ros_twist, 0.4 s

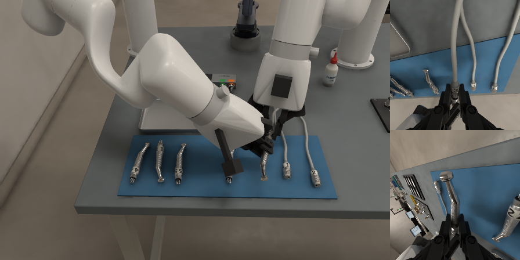R 548 57 894, -19 66 -73, -8 -75 -65, 14. L 493 80 898, 33 -11 -94, 14 99 -7, 15. Camera 1039 27 1376, -72 -15 -67, -17 99 -4

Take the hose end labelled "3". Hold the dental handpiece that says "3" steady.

right_twist: {linear: {x: -0.006, y: 0.003, z: -0.003}, angular: {x: 0.01, y: 0.03, z: 0.01}}
right_gripper: {position: 0.000}
left_twist: {linear: {x: 0.008, y: -0.002, z: 0.002}, angular: {x: 0.00, y: -0.02, z: -0.01}}
left_gripper: {position: 0.000}
